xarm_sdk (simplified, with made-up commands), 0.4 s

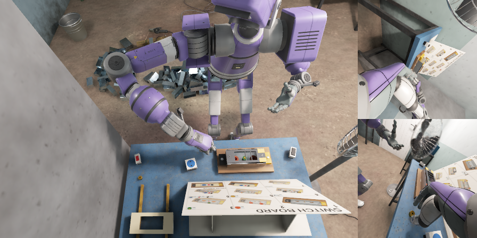R 403 -182 886, 0 0 -100, 25 97 0, 25, tips 15 27 125, 24 67 125, 6 66 125, -10 40 66. L 214 158 952, 34 -63 70, -69 34 64, 96, tips 15 12 123, 21 -106 124, 4 -106 125, -13 -107 122. Base. Camera 758 -184 1732, -51 -10 -86, -1 99 -12
right.set_servo_cartesian([402.9, -182.5, 885.5, 179.9, 0.0, 165.3])
right.set_gripper_position(220)
right.move_thumb(15.0, 26.7, 124.8)
right.move_index(23.6, 66.6, 125.2)
right.move_middle(6.3, 66.4, 124.8)
right.move_ring(-9.9, 40.4, 66.4)
left.set_servo_cartesian([214.3, 157.8, 951.8, 42.5, -18.4, 47.9])
left.set_gripper_position(850)
left.move_thumb(15.0, 12.0, 123.1)
left.move_index(21.1, -105.7, 124.2)
left.move_middle(4.0, -106.2, 125.3)
left.move_ring(-12.5, -106.9, 121.6)
base.move(0.0, 0.0, 0.0)

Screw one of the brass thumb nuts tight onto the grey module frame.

right.set_servo_cartesian([402.8, -182.7, 866.2, 179.9, 0.1, 165.2])
right.set_gripper_position(221)
right.move_thumb(15.1, 26.8, 124.8)
right.move_index(23.7, 66.0, 124.8)
right.move_middle(6.3, 66.6, 124.8)
right.move_ring(-9.9, 40.5, 66.7)
left.set_servo_cartesian([214.5, 157.7, 951.6, 42.5, -18.4, 47.8])
left.move_index(21.1, -105.6, 124.2)
left.move_middle(3.9, -106.2, 125.3)
base.move(0.2, 0.1, 0.0)
